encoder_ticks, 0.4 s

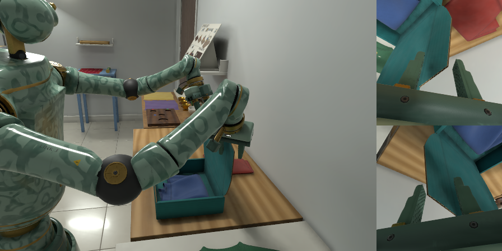R joints 83 23 -43 69 106 -111 -168, 669 -144 242, 25 42 -87, -85 53 1, 45. L joints 83 25 -43 70 106 -111 -167, 669 160 246, 28 -41 -87, 83 56 0, 45. Torso joints 259. Base. Camera 424 -746 572, 18 91 -37, 98 -17 4
2991,2304,1558,2828,3253,780,136,45,2987,2330,1559,2850,3249,789,153,45,259,0,0,2048

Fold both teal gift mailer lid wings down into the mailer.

2988,2308,1560,2832,3252,782,132,35,2987,2332,1559,2851,3252,787,154,35,259,0,0,2048
